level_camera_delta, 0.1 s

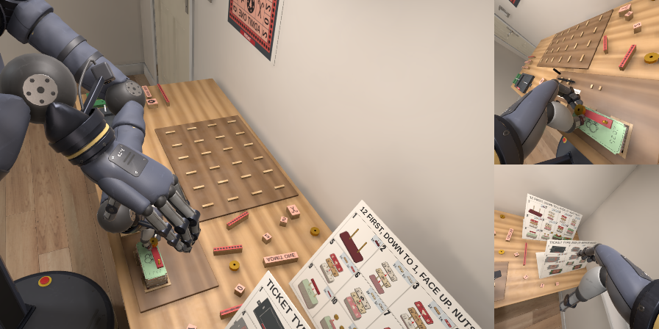R -94 416 363, 0 100 0, 98 0 -18, 96, tips 15 -12 123, 21 106 124, 4 106 125, -13 107 122, -28 104 102. L -165 802 638, 0 100 0, -27 0 -96, 18, tips 15 -29 124, 24 -63 126, 6 -62 125, -10 -42 61, -21 -40 55. Base. Camera 882, 6 64 77, 100 -10 0

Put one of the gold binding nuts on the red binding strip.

R500500500t500500500 L500503500500500500485t501495499i500503499m500500500r500500500l500500499 B500500500
